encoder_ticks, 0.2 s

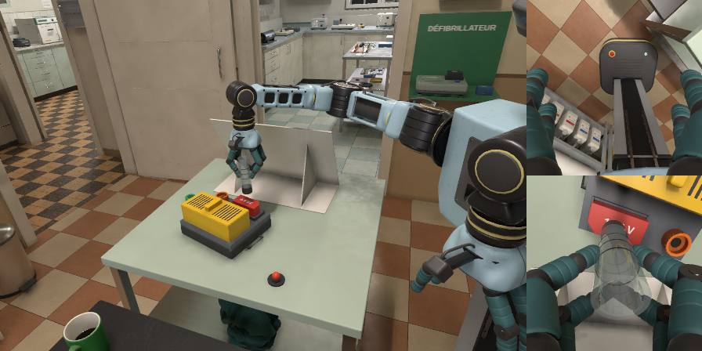R joints 106 90 -96 90 91 -100 42, 399 -537 182, 0 1 -100, 74 -67 -1, 22, tips 19 -18 129, 19 20 131, -19 4 125, -19 -6 126. L joints 113 44 -87 126 -66 95 -6, 331 107 248, 0 0 -100, 0 -100 0, 112, tips 19 66 131, 19 -66 131, -19 -66 131, -19 66 131. Torso joints 706. Base. Camera 680 292 632, -32 -82 -47, -92 39 -5
3256,3070,958,3070,3080,905,2529,22,19,-18,129,19,20,131,-19,4,125,-19,-6,126,3332,2546,1056,3480,1301,3130,1976,112,19,66,131,19,-66,131,-19,-66,131,-19,66,131,706,0,0,2048

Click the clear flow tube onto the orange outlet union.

3247,2949,947,2788,3058,927,2552,7,18,12,113,19,-25,99,-19,-25,103,-19,23,103,3331,2546,1055,3481,1300,3129,1976,112,19,66,131,19,-66,131,-19,-66,131,-19,66,131,707,0,0,2048
